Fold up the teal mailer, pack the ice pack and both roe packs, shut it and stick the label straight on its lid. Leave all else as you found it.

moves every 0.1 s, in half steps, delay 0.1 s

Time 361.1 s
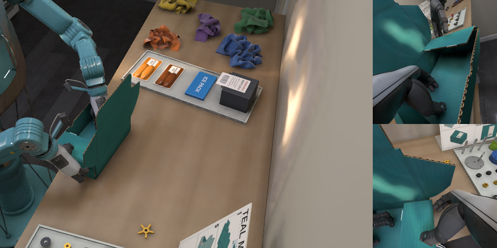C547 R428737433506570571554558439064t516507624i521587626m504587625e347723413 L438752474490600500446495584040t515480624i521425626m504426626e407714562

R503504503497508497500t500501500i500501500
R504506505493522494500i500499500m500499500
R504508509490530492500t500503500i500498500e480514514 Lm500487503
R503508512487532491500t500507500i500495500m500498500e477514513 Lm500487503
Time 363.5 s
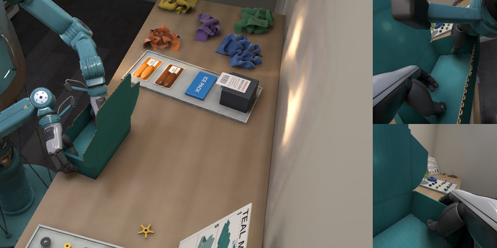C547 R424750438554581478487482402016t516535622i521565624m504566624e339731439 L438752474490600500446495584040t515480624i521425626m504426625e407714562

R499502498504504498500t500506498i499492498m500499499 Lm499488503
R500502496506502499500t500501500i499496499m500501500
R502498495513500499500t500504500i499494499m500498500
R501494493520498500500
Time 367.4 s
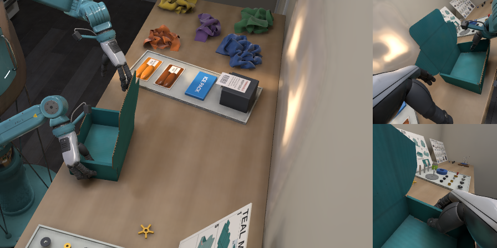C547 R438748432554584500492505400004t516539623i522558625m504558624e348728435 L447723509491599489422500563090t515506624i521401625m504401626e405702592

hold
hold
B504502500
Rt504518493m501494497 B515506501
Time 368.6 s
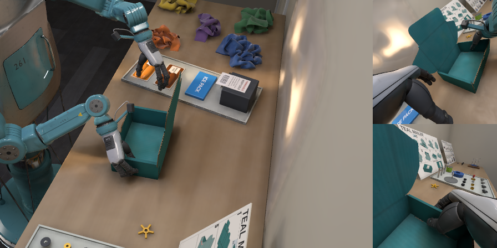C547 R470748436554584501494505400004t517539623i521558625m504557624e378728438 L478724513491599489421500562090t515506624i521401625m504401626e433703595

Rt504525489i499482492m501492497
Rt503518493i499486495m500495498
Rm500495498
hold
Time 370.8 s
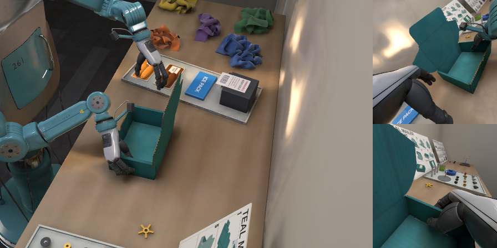C547 R467748436555584494483505402003t518538624i525556625m505557624e380727438 L476723513491599489421500562090t515506624i521401625m504401626e433702595

Rt502518493i495486494m500495498
Rt499509497i494493497m500498499
Rt499500500i501500500m500499500
Rt499499500i502501500m500501500
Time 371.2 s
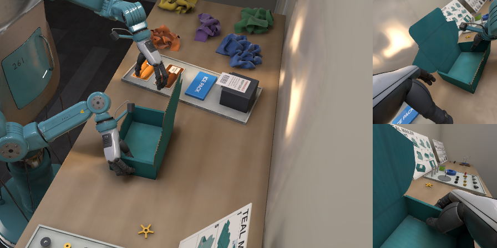C547 R467749436555584494483505402005t519537624i523557625m505557624e380727439 L476723513491599489421500562090t515506624i521401625m504401626e433703595

R498504501t499499500i501502500m500501500
Rt499499500i501502500m500502500
Rt499501500i501500500m500500499
Rt499498500i502503500m500504500
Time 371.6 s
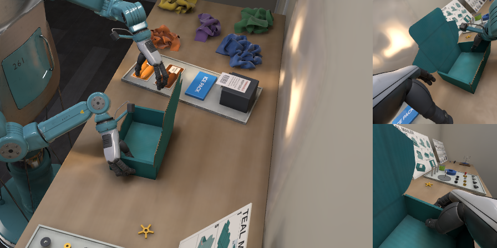C547 R467749436554584494483505402010t519535624i525559625m505559624e380727439 L476723513491599489421500562090t515506624i521401625m504401626e433703595

Rt499498499
hold
Rt499500499m500499500
R502498499t498496499i498504500m500503500
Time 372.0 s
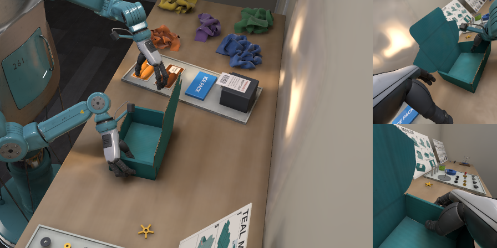C547 R467749436554584494483505402016t518531624i526562625m504563624e380727439 L476723513491599489421500562090t515506624i521401625m504401626e433702595

Rt497495500i496505500
Rt497495500i496503500m500504501
Rt497496500i497502500m500503501
Rt497496500i498502500m500503501
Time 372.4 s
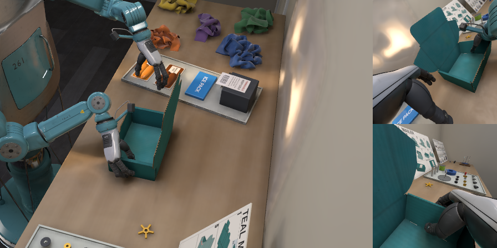C547 R467749436554584494483505402026t516525624i522567625m504566625e380727439 L476723513491599489421500562090t515506624i521401625m504401626e433702595

hold
R500498500
hold
Rt499501500
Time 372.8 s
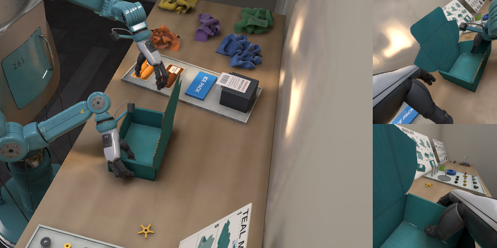C547 R467748436554584494483505402031t514522624i521568625m504568625e380727439 L476723513491599489421500562090t515506624i521401625m504401626e433702595

Rt500502501
hold
R499502498t501499500i500498500m500498500 L499500494499502498500t500496500i500504500m500503500
Rt501505499m500498499 L501500469497510495500t500491500i500510500m500508500
R498502496t502514497i500492498m500495498 L501500445498518492500t500488500i500512500m500511500
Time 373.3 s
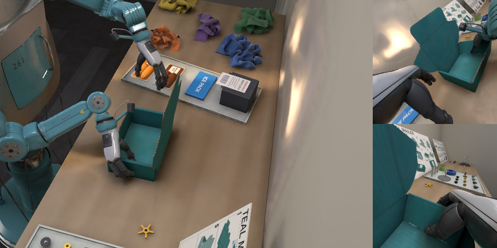C547 R467749436554584494483505402030t515522624i521567625m504567625e380727439 L477723511493599488423502564082t515502624i521405625m504404626e433703593

R500502496t502518496i500490497m500495498 L502500433498522490500t500488500i500512500m500511500
R499500494t502518495i499489497m500494498 L501500431497522488500t500488500i500512500m500512500
Rt501513496i499490497 L499500432495522489500t500488500i500512500m500512500
R498500496t501511497i499489497m500495499 L500500434495522489500t500489500i500512500m500512500
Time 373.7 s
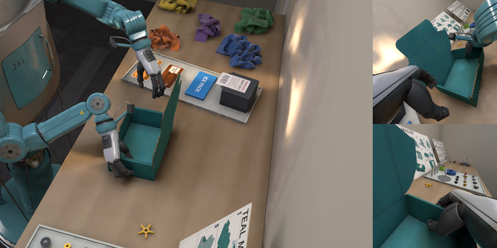C547 R467749435554584494483505402007t516538621i521559623m504561623e380727438 L477723496498599487435508575053t515487624i521421625m504419626e438706583

R498500496m500495499 L500500434495522489500t500490500i500512500m500513500
R499498494t500502500i500495499m500498501 L500500434495522489500t500491500i500512500m500513500
R499496494t500504499i500494498m500498500 L500500434494522487500t500491500i500512500m500513500
R500496496t500508498i500493498m500497500 L501500436497522488500t500490500m500511499
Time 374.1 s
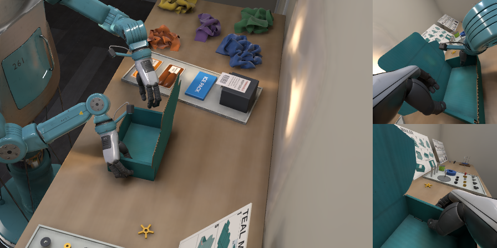C547 R467748434554584494483505402006t515537622i521557623m504559624e380727437 L477723482504599484449516585026t515476625i521435626m504434626e441707574

R499498498499500494500t501512496i500491497m500496499 L499500436495522489500t500489500i500506500m500506500
R497500499499498487500 L498502439493522490500t501497499i500503499m500502499
R496500500498498486500t501514495i500489496m500494498 L498504444494524492500t501488496i499511497m500506498
R498500501498498486500 L499506445494524492500t500497500i500501500m500502500
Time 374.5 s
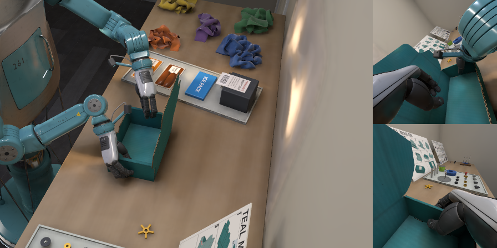C547 R467748434559581494484505401005t515537622i521557624m504557624e378728437 L477724470508598480463521590012t515468624i521441625m504440625e442707567

R498502501498498486500 L498506448492524493500t501491498i500504499m500503499
R498502501498498486500t501515495i499489496m500494498 L497508451493522494500t502485495i500508497m500504498
R498502501498498486500 L497506451493522494500t500502500i500499500m500499500
R498500501499498487500 L499508450493524494500t499506503i500495502
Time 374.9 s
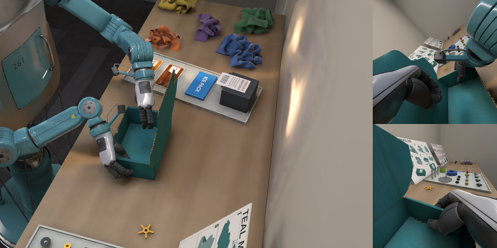C547 R467748434567574494485505401004t515537623i522556624m504556624e374729436 L477725459508596475480527594000t516457621i521447624m504445623e444706559

R497500499498498492500 L499508450493524494500m500496502
Rt501516494i499489496m501493497 L500506452493524494500
L497508451493522494500t500501500
L497508451493522494500
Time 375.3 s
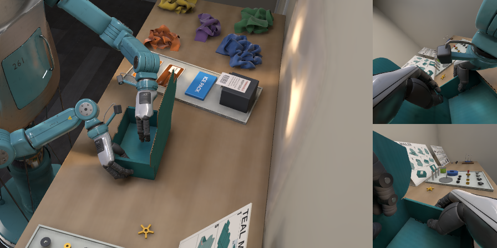C547 R466748434570571494487505401004t515537623i521556624m504556624e371730435 L477727448507595469498532595008t515464625i521442626m504442625e445704551

L497508451493524494500
L500506452495524494500
L500508452495524494500
L498508457493520494500
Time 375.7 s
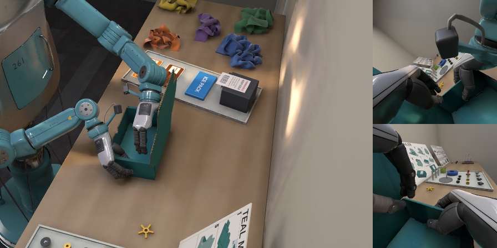C547 R466748434570571494486505401004t515537623i521556624m505556624e371730435 L476729436505593463518536592008t515465624i521442626m504442625e445700537

L499504474496512495500
L500500491499504498500
hold
hold
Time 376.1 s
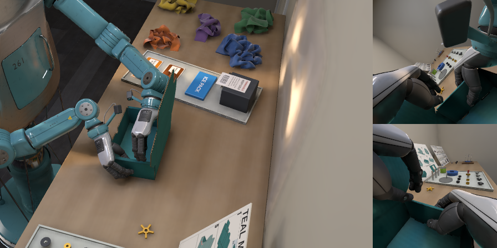C547 R466748434570571494486505401004t515536623i521556624m505556624e371730435 L476729433504592461524537590008t515465624i521442626m504442625e445699532

L499504503501500502500
R500502500 L497514512502502510500
R500504500 L496526520503504516500
R500506500e501500493 L498528514502504514500
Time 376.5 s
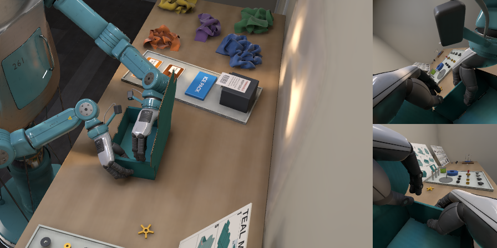C547 R466748434570571494487505401004t515536623i521556624m505556624e371730435 L475731434499592462523537590008t515465624i521442626m504442625e445699532

Rt500516494m500493496 L498524505
R500502500 L498520501
L500518500
L500518500
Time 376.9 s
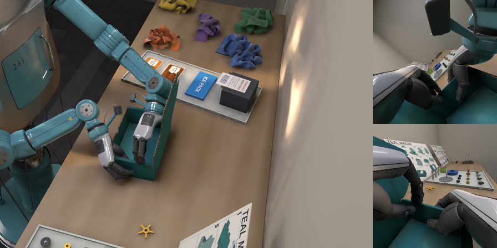C547 R467749434570571494487505401004t515536623i521555624m505555623e371730434 L475736436495592462522538590008t515465624i521442626m504441625e444700531

L501522502
L499520503503500501500m500501500
Rt500517493m500492496 L499520503
Rt501520492i499487494m500491495
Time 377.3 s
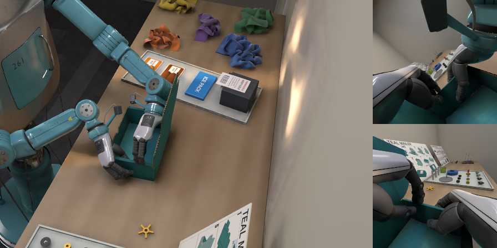C547 R467749434570571494486505401004t515536623i522556624m504555623e371730434 L475736435494592461522539589009t515464624i521441626m504441625e443700531

Rt501523490i498485493m500490495 Lm500501500
Rt501524490i498484493m501489495 Li500501499m500502500
Rt501525490 L500514504
L498506505i501502499
L494500507
L491498509i500502500
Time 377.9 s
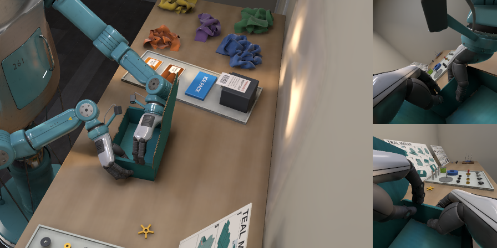C547 R467749434570571494487505401003t515537623i519555624m505555623e371730434 L475736436494592462522538590009t515464624i521441625m504441626e443701532

Rt501522491i501486494 L491502509
Rt501521492i501487495m499490495 L496510506
Rt500516494i500490496m499492496 L500518504i500502500m500503499
Rt500517494i498491496 L500524504
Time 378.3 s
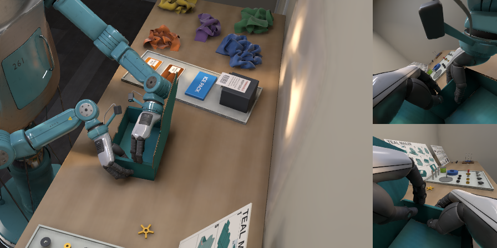C547 R466749434570571494487505401004t515536624i522555625m504555623e371730434 L473736437494592462522538590009t515464624i521441625m504440626e443702533

Rt500509497i499495498m501496498 L500524504m500504498
Rt500501500i501500500m501500500
Rt501500500i501501500m501501500 Lm500505498
Rt500499500i501502500m500502500 L500522504
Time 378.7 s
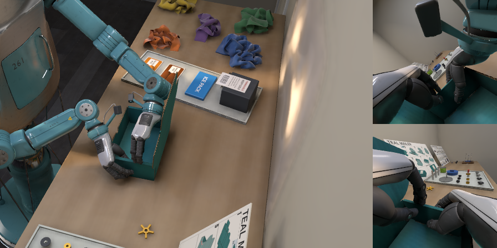C547 R466749434570571494487505401006t515534624i522556625m505555623e371730434 L473736436494592461522539589009t515464624i521441626m504440626e443702533

Li500503499
Rm500501500 Lm500506498
Rt500496499i500506500m500505500
Rt500492499i500509500m500509501
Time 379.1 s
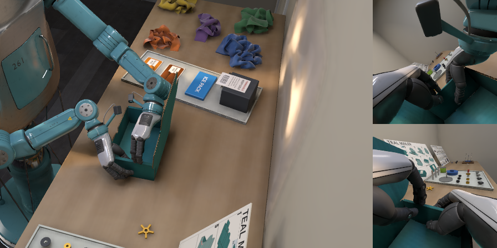C547 R466749434570571494487505401009t515533624i522557625m505557623e371730434 L473736436494592461522539589008t515464624i521442625m504440626e443702533

Rt501491500i499509501m500509502 Li500502500
Rt500495501i499506501
Rt500499501m500503501
Lm501506498
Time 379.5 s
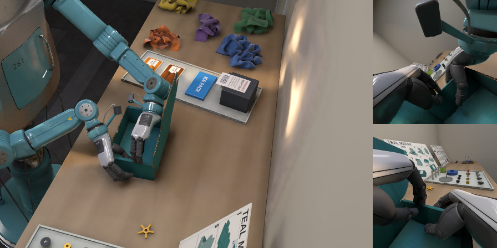C547 R466749434570571494487505401027t515525624i522566625m505566625e371730434 L473736436494592461522539589008t515464624i521442625m504441625e443702533

hold
hold
L502514514t500506500i500495500m500500498
L505504526506498499500t500512500i499487500m500495498
L503484536509486500500t500515500i499483500m500487499
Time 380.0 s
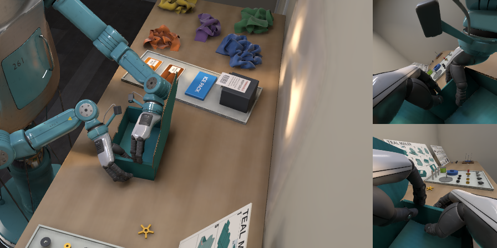C547 R466749434570571494487505401027t515525625i521567625m505567625e371730434 L473736438494592462522539590013t515467624i521440625m504439626e443702535

L497462541511476504500i499482499m500487498
L491454542511470504500i500492500m500490500e516498568
L489460543512466503500t500503500i501499500m500496501
Rt500502499 L488472545512466503500i501503500
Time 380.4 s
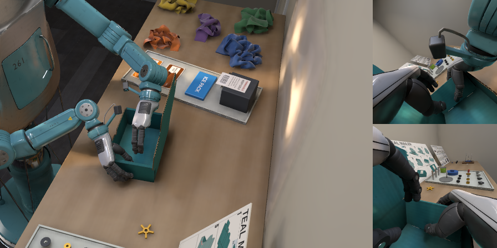C547 R467749434570571494487505401028t515525625i521567625m505567625e371730434 L473730445498595467508533594040t515479624i520422625m504426624e445703545

L489482547511466504500i500503500
L490488549511464504500
Rt500502500 L490490549512464503500
L490490549512464503500
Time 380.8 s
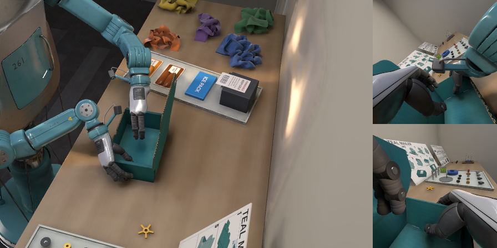C547 R467749434570571494487505401027t515525624i521567625m505567625e371730434 L471726456504597476483525595041t515481624i521426625m504425625e445704557

L491490546511466504500
L496494529505480502500
Rt500502500 L498498510503494501500
L500502500
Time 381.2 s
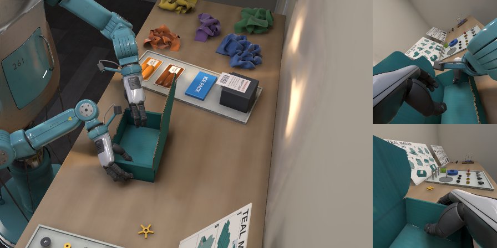C547 R466749434570571494487505401027t515525624i521567625m505567625e371730434 L469724465507598483462518591040t515481624i521426625m504425625e444706562

Rt500502500
L499500498500500500500
Rt500502499 L500500500
Rt500502500i500495500m499495500 L501504488497508499500t500494500i500505500m500506500
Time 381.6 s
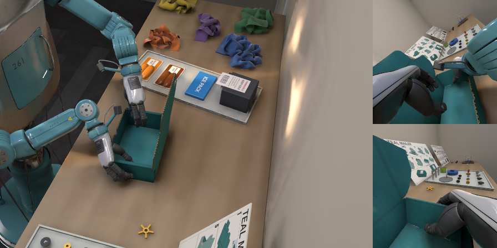C547 R466749434570571494487505401027t515526625i521567625m505567625e371730434 L469724465507598484461517591040t515481624i521426625m504425625e444705562

Rt500501500 L505508467495522498500t500489500i500510500m500511500
Ri500494500m500495500 L510510449490530498500t500488500i500511500m500512500
Rt500504499i500498499m500500499 L511510442488534499500t500489500i500511500
Rt501509498i500497499m500500499 L510510445488534499500t500497499i500502499m500501499
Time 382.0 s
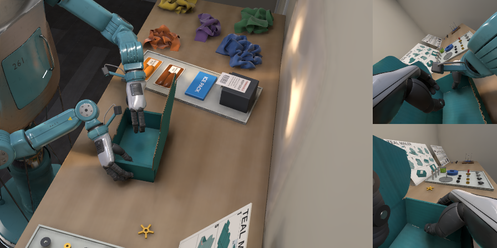C547 R466749434570571494487505401023t515525625i521563626m504563626e371730434 L470726457504598478477522595020t515471624i521436625m504436625e445705558

Rt501514497i499495498m500499499 L508510446488534497500t500501500i500501500m500502500
Ri499494498m500497499 L509514447488534497500t500501500m500501500
Ri499492498m500496499 L510518449488534497500t500496499i500504500m500502500
Ri500493498m500496499 L509522454488534497500t500499500i500501500m500502500
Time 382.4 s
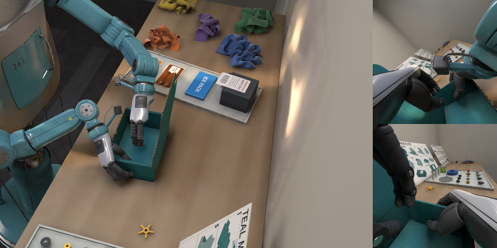C547 R467749434570571494487505401011t515535623i521561625m504562624e371730434 L472728445499595470501530595016t515469624i521438625m504438625e447702549

L510526460487534495500t500499500m500501500
Rt501505499i500495499m500498500 L508522470489526496500t501496499i500502499m500502499
L504512485t500501500i500499500m499500500
Ri500495499m500498500 L501504497499504498500t500497499i500502499m500501499
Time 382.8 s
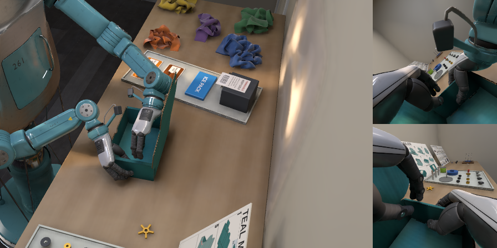C547 R467749434570571494487505401007t515537623i521557624m504559624e371730434 L474733437494593463522538590010t515465623i521440624m504440625e445699535

Rt501506499 Lt500494498i500504499m500502499
Rt501506498i500494498m500497499 Lt501491497i500506498m501503499
Rt501507498 L500500500i500505499
hold
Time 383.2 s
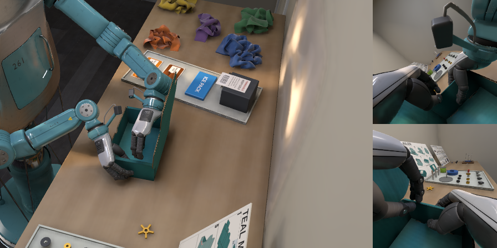C547 R467749434570571494487505401006t515537623i521557624m504558624e371730434 L474733437494593463522538590000t516459621i521445623m504443624e445699535

Rm500498500 L500502500t500496499i500502499m500502499
L500506500t499508503i500495502m500498501
Ri499494498 L499512498t500505502i500497501m500499501
L499514498t500498500i500503500m500501501
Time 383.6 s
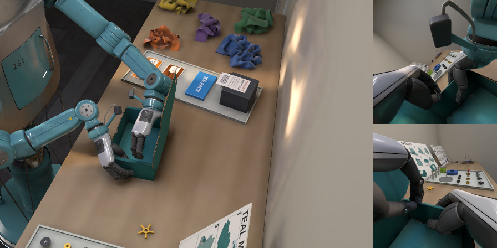C547 R467749434570571494487505401006t515537623i521557624m504558624e371730434 L474734437494593463522537590002t516460622i521443624m505443624e445700535

L499512498t500502501i500498501m500499501
Rt501508498m500497499 L499508498t499504502
hold
Lm499498501
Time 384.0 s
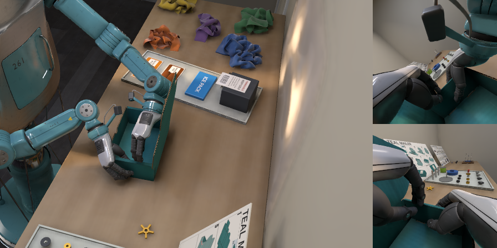C547 R466749434570571494486505401005t515537623i520557624m504558625e371730434 L473735437494593463522538590007t515465624i521443625m505442625e444700534

Lt500501500i501497501
hold
L500504500i501497501m500498500
L500510500i500497501
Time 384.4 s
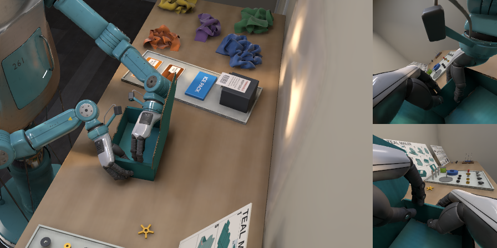C547 R466749434570571494487505401005t515537623i520557625m504558625e371730434 L474735437494593463522538590009t515465624i521442625m504441625e444700534

L500514500i500496501
Rt501507498i500493498m501496498 L498518501
L499522503m500501500
L499524503
